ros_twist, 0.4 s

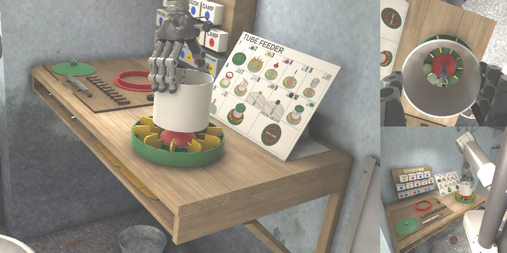R 699 1 1044, 17 -12 -98, -64 -77 -2, 152, tips 0 -95 174, 30 76 178, 0 81 178, -30 77 179. Camera 703 -1223 1433, 2 92 -40, 100 2 10

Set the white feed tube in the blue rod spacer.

twist: {linear: {x: 0.001, y: 0.001, z: -0.011}, angular: {x: 0.00, y: 0.00, z: 0.00}}
gripper: {position: 0.138}
thumb: {thumb_x: 0.000, thumb_y: -0.004, thumb_z: -0.001}
index: {index_x: 0.000, index_y: 0.000, index_z: 0.000}
middle: {middle_x: 0.000, middle_y: 0.000, middle_z: 0.000}
ring: {ring_x: 0.000, ring_y: 0.000, ring_z: 0.000}
